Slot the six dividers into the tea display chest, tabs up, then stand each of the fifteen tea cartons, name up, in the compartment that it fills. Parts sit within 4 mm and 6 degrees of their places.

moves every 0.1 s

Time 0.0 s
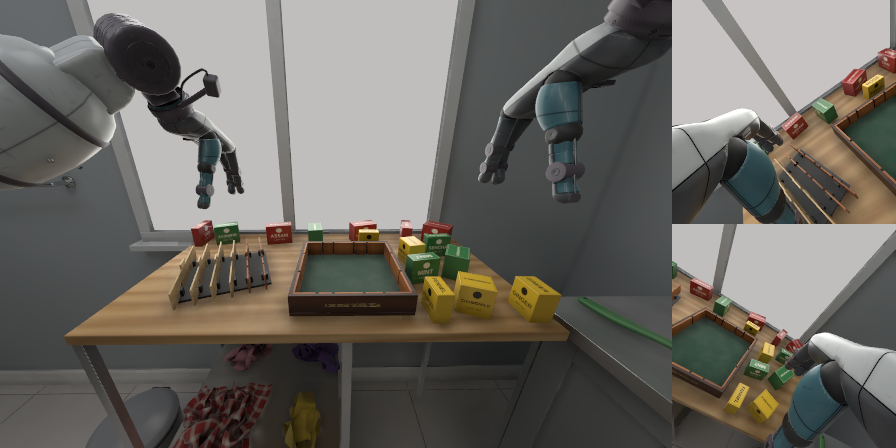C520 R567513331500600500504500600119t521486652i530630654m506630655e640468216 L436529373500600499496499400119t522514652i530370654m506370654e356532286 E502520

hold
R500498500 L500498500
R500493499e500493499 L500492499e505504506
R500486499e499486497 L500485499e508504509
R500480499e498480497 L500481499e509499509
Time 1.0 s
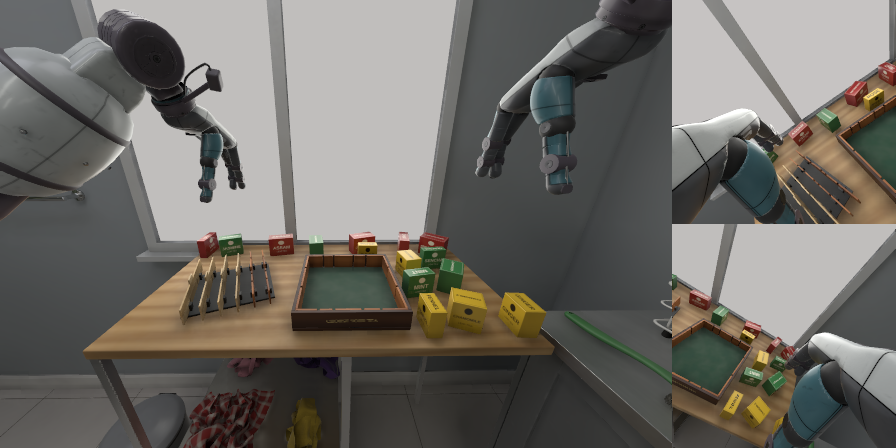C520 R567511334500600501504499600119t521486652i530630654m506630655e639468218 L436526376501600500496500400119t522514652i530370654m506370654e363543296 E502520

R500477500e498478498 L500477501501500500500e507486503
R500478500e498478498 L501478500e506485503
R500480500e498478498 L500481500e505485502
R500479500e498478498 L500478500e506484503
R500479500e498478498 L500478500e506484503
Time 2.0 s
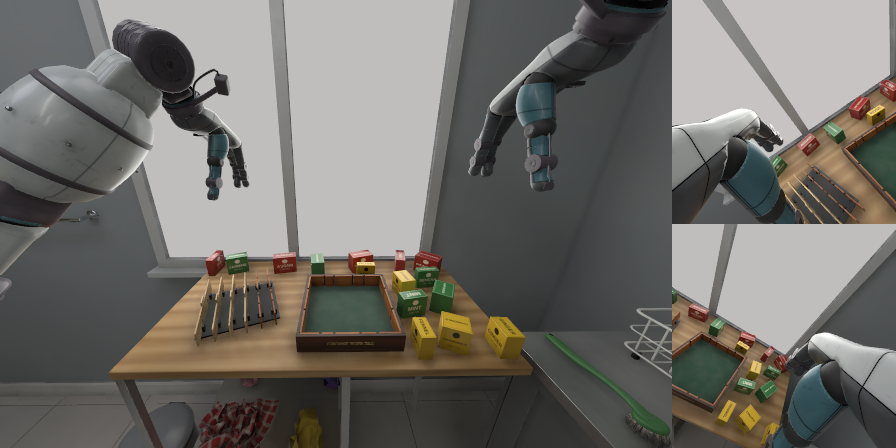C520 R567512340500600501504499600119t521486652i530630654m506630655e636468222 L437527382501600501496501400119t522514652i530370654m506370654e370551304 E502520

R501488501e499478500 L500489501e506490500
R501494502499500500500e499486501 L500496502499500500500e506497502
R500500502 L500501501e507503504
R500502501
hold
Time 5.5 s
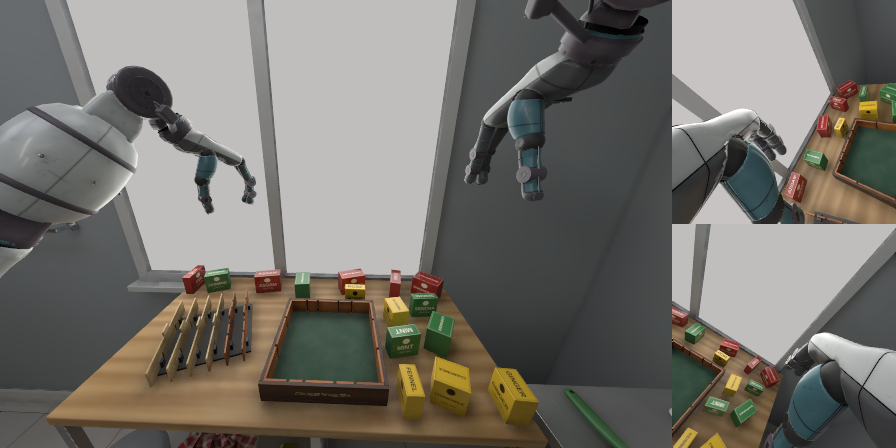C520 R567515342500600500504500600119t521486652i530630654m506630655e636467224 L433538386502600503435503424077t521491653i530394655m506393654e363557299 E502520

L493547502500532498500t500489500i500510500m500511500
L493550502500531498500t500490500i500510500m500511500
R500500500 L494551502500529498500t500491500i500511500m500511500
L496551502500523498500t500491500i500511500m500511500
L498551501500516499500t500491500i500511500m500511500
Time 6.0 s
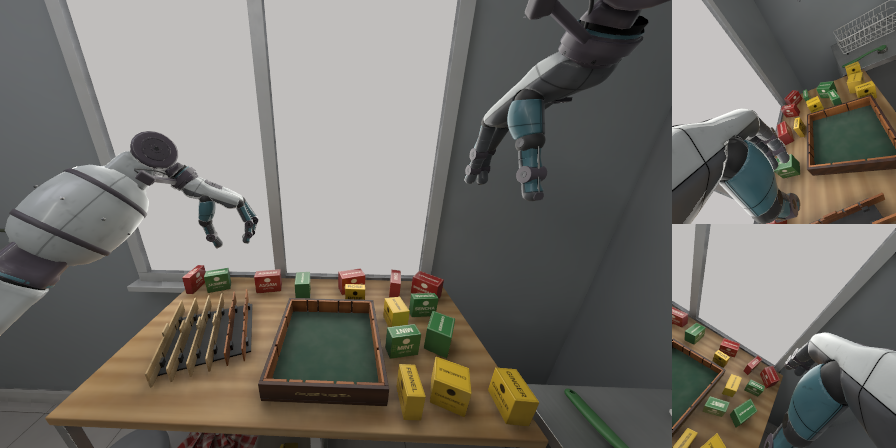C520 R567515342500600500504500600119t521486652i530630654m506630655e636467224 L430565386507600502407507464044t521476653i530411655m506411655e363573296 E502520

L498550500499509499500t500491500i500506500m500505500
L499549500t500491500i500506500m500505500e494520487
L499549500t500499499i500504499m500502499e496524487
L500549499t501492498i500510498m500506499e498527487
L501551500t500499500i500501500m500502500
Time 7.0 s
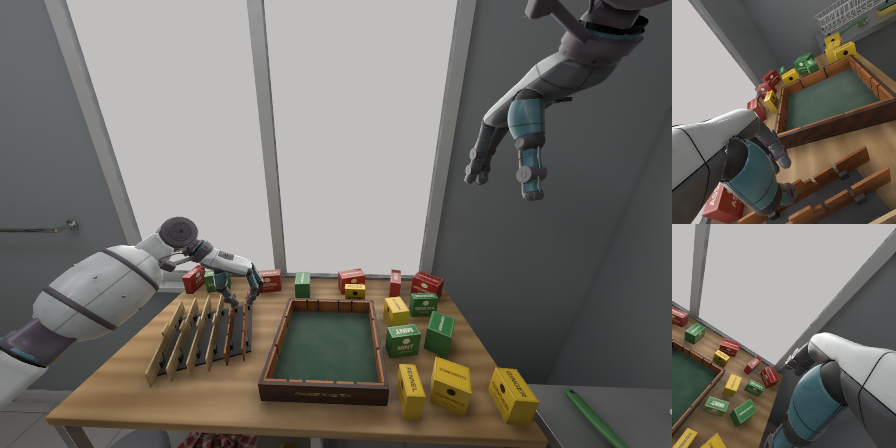C520 R567515342500600500504500600119t521486652i530630654m506630655e636467224 L430612386507600500405507469025t521464653i530420654m506419654e361596284 E502520

L500506500
hold
hold
hold
Le495492499
Le490482499
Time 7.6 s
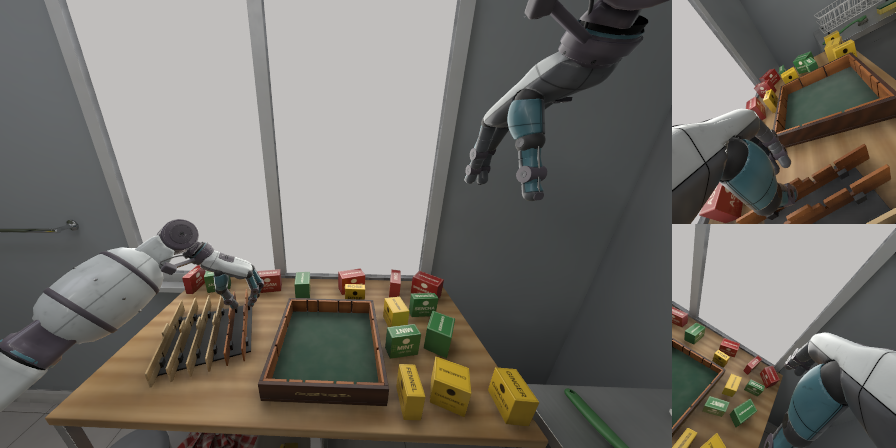C520 R567515342500600500504500600119t521486652i530630654m506630655e636467224 L430613386507600501405507469026t521465654i530419654m506419655e360595284 E502520

Le487476498
L500500500501500500500e487475498
Le487475497
Le489475498
Le490476497
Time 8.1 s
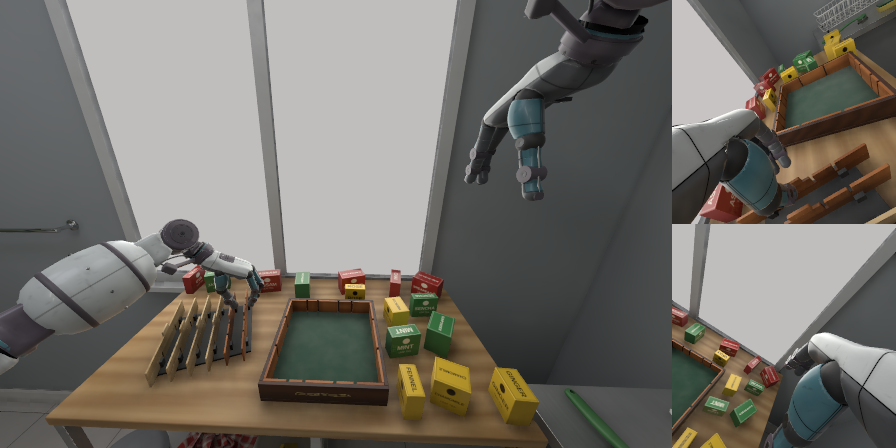C520 R567515342500600500504500600119t521486652i530630654m506630655e636467224 L430613386506600501405506469026t521465654i530419654m506419655e354582283 E502520

Le492476499
Le493477499
L499499500e494477500
Le495478500
Le496480500
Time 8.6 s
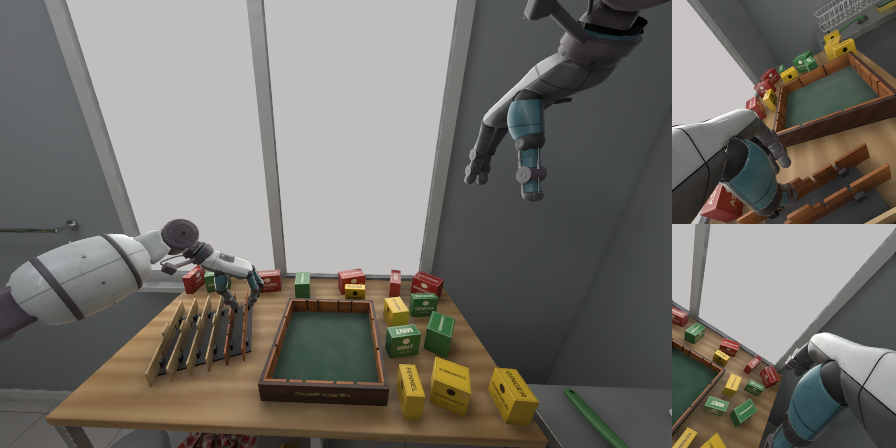C520 R567515342500600500504500600119t521486652i530630654m506630655e636467224 L430613386507600501405507469026t521465654i530419654m506419655e350570282 E502520

hold
hold
hold
hold
L500503499t500495500i500502500m500503500
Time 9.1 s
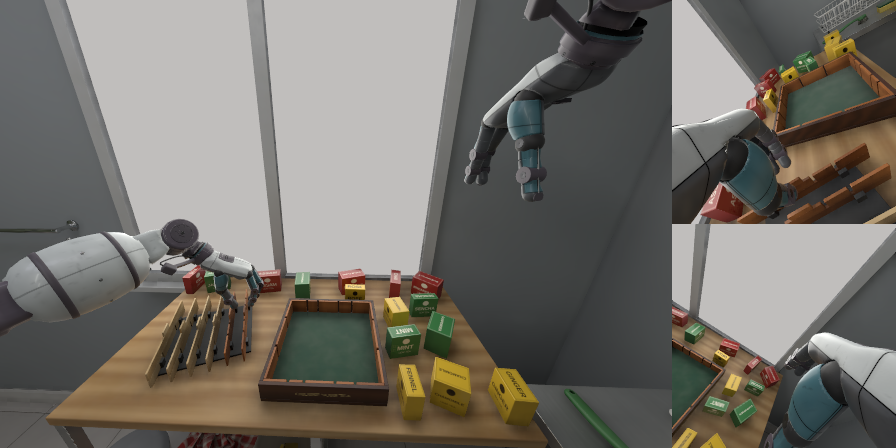C520 R567515343500600500504500600119t521486652i530630654m506630655e636467224 L430613386507600501405507469025t521465654i530419654m506419655e350567282 E502520

L500506499501500500500t500493500i500505500m500505500
L500512499t500493500m500505500
L500516500t500494500i500505500m500505500e499503498
L500514500t500495500i500505500m500505500
L500508500t500495500i500505500m500505500
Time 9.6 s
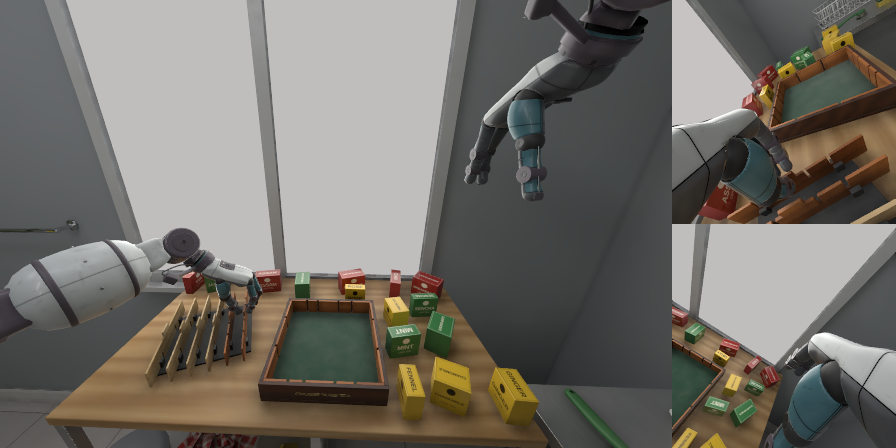C520 R567515342500600500504500600119t521486652i530630654m506630655e636467224 L430619386507600502405507469008t522455654i530427655m506427655e349569281 E502520

L500504500t500495500i500505500m500505500
Lt500494500i500505500m500506500
Lt500497500i500505500m500506500
L500499500t500496498i500502499m500501499
L500494500t501490496i500504498m500502498
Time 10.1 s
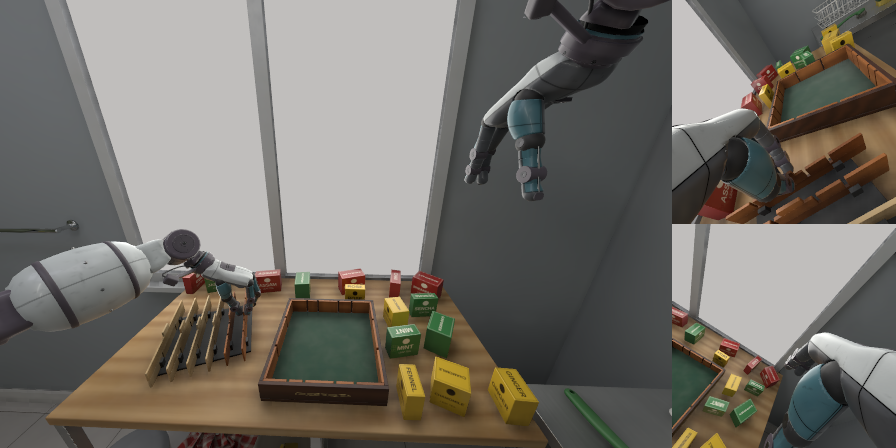C520 R567515342500600500504500600119t521486652i530630654m506630655e636467224 L430619386507600502405507469001t522452654i530431655m506431655e349569281 E502520

L500485500t501485494i500507497m500503497
L500469500t501484495i500509497m500505498
L501457499t501486495m500505497e499484502
L507460496500496500500
L516472492500491500500
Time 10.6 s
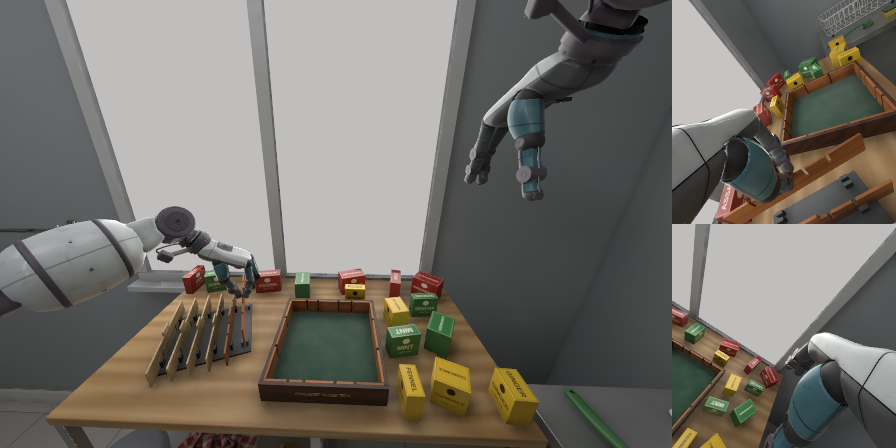C520 R567515342500600500504500600119t521486652i530630654m506630655e636467224 L432603385507600502406507465000t522451653i530431655m505431654e349563281 E502520

L530486485500484500500
L542494479500477500500
L547499476501474500500e495491494
L548500476501475500500e499492500
L548500476501475499500e507503509
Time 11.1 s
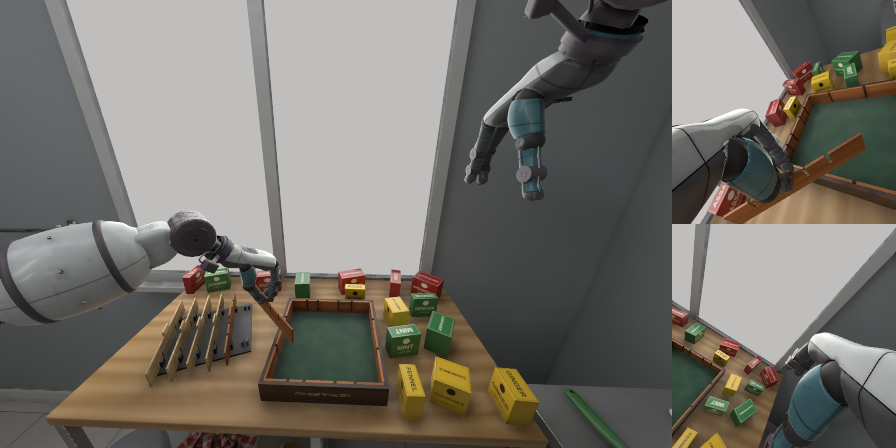C520 R567515342500600500504500600119t521486652i530630654m506630655e636467224 L454600374504600505429506430000t522451653i530431655m505431654e347559279 E502520

L550501476500474500500e515516519
L551501475500472500500e523517528
L554500474500470500500e532511538
L557499473501469500500e543507547
L554501474501471500500e552506550
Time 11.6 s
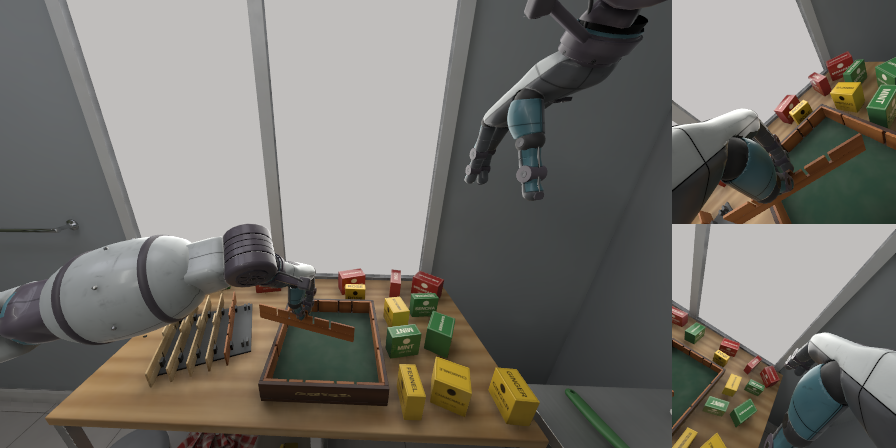C520 R567515342500600500504500600119t521486652i530630654m506630655e636467224 L482600360503600506474506404000t522451653i530431655m505431654e361565295 E502520

L547504478501476501500e552507545
L532510485500483501500e541507532
L516513492499491501500
L504512497
L500506499
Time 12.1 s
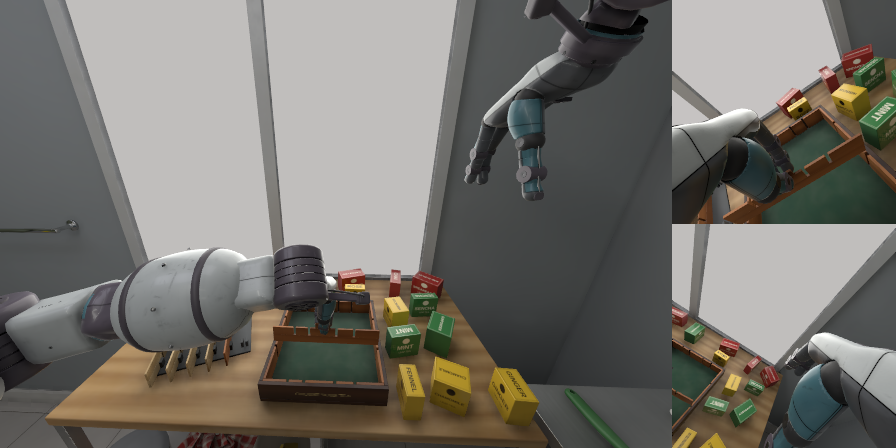C520 R567515342500600500504500600119t521486652i530630654m506630655e636467224 L493605355501600506495506400000t522451653i530431655m505431654e377569309 E502520

hold
hold
hold
hold
L499500500500500498500
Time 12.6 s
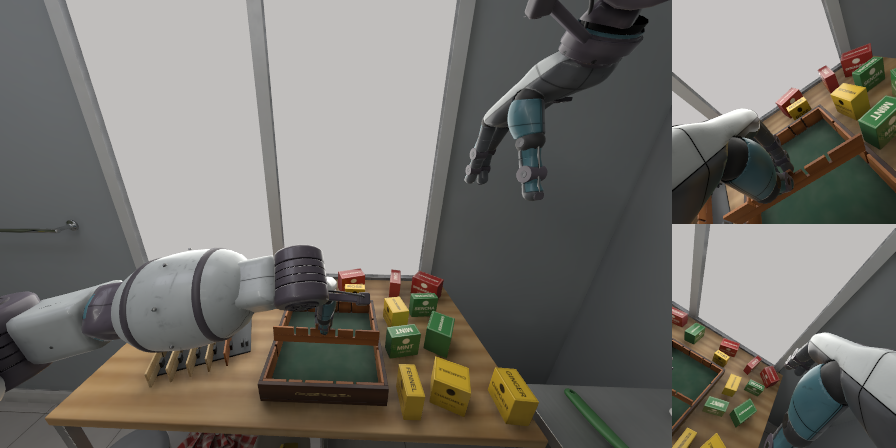C520 R567515342500600500504500600119t521486652i530630654m506630655e636467224 L493605355501600506494506400000t522451653i530431655m505431654e377569309 E502520

L498500499501501496500
L498500498501501494500i499510496m501505498
L498501498500501494500
L499503499
L500504500
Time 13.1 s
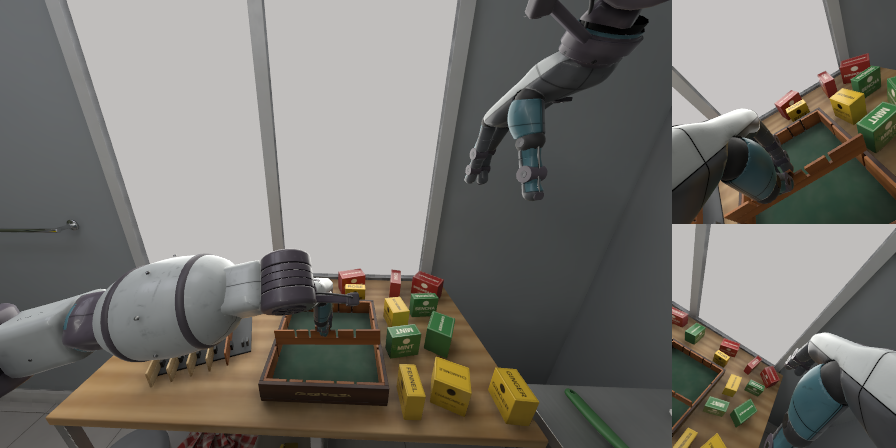C520 R567515342500600500504500600119t521486652i530630654m506630655e636467224 L493605354509599506494507400000t522451653i530432654m506431654e373571305 E502520

L501505500
L500506500
L499506500
L497506500
L497506500
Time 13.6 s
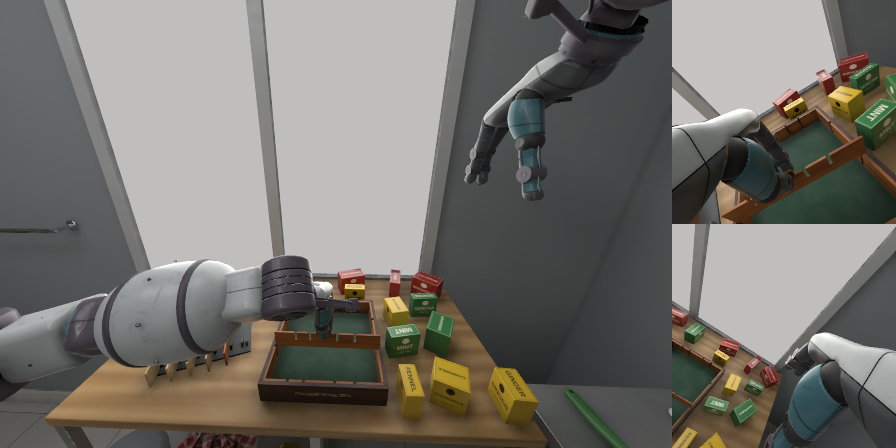C520 R567515342500600500504500600119t521486652i530630654m506630655e636467224 L492608354509599506494507400000t523451653i530432654m506431654e372573305 E502520

L497507501
L497507501500500501500
L498508500500500502500
L499508500500499503500
L500508501500499503500
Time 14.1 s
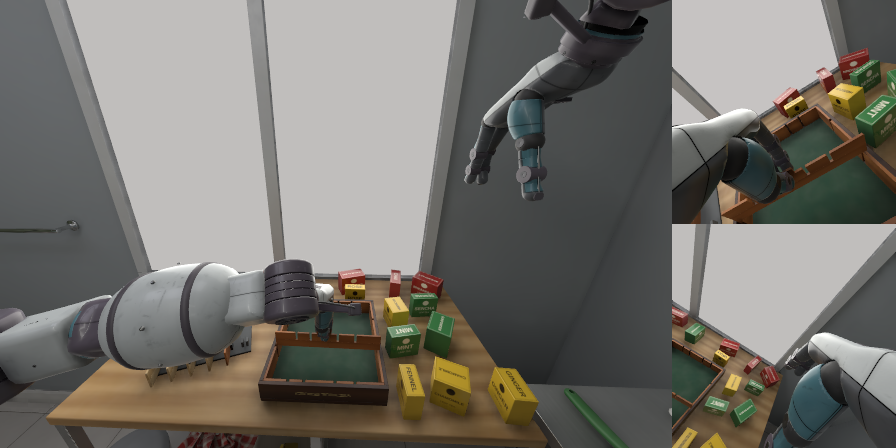C520 R567515342500600500504500600119t521486652i530630654m506630655e636467224 L493609354507600507494508400000t523450653i530432654m506431654e373574305 E502520

L500508501
L500508500499500502500
L500507500
hold
hold
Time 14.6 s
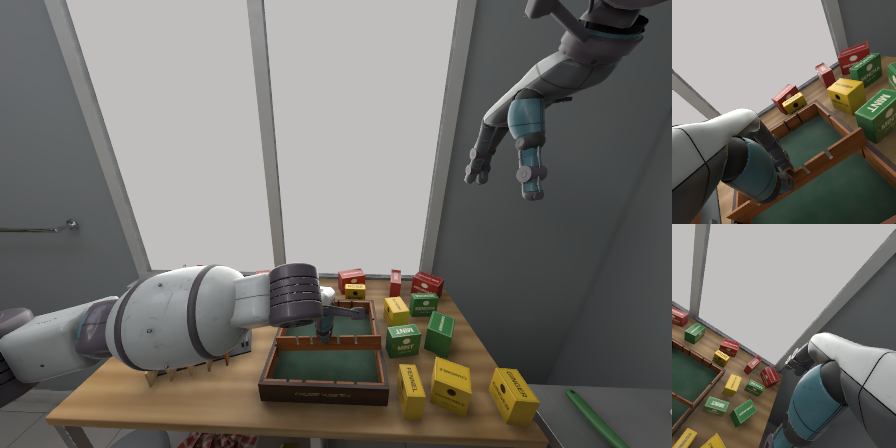C520 R567515342500600500504500600119t521486652i530630654m506630655e636467224 L493611354504600507494507400000t523451653i530432654m506431654e375574306 E502520

hold
hold
L500499500
L500497501
L500493500t499486495m500504498e501493502
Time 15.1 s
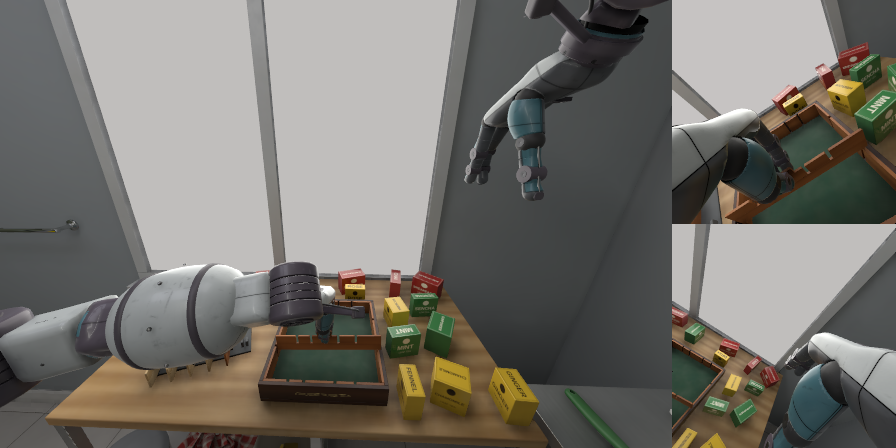C520 R567515342500600500504500600119t521486652i530630654m506630655e636467224 L493610354504600507494507400000t523451653i530432654m506431654e375574306 E502520

L500490500
L500488500
L500489500
L500492500
L500496500
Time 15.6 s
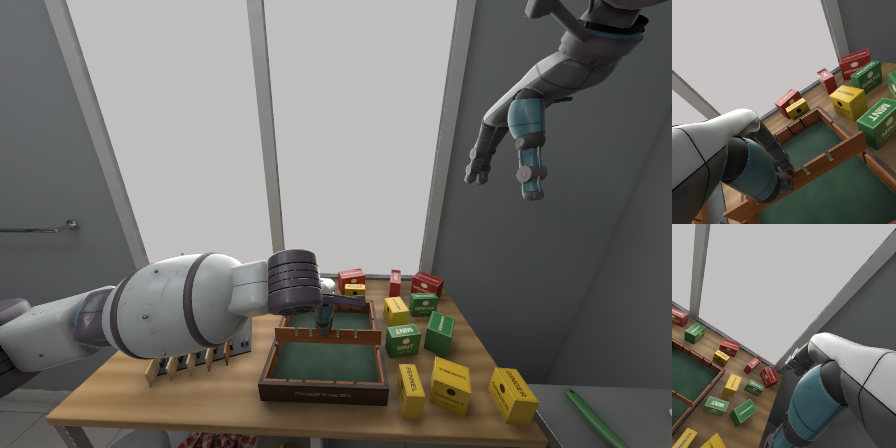C520 R567515342500600500504500600119t521486652i530630654m506630655e636467224 L493605354504600507494507400000t522451653i530432654m506431654e375571307 E502520

hold
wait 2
L499501500500500499500
L498502500500499498500
L497502500500499497500
L497502501
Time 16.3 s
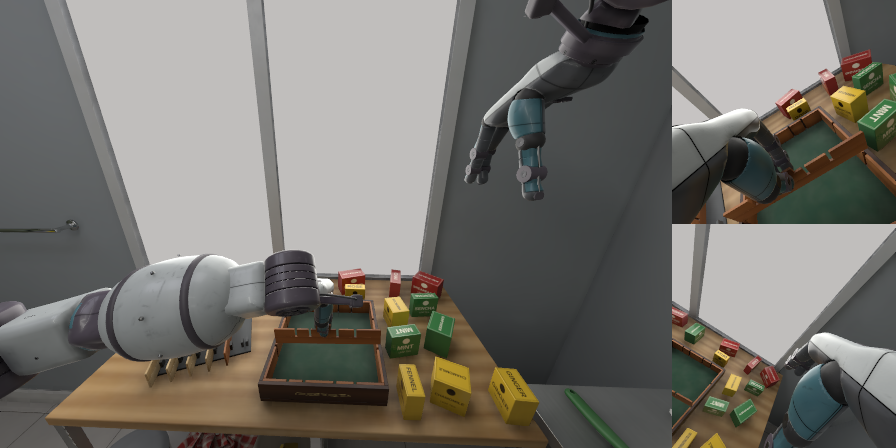C520 R567515342500600500504500600119t521486652i530630654m506630655e636467224 L492606354506600507495507400000t522451653i530432654m506431654e374571306 E502520

L498503501500499499500
L500504500
L501505500
L501506500
L499506500
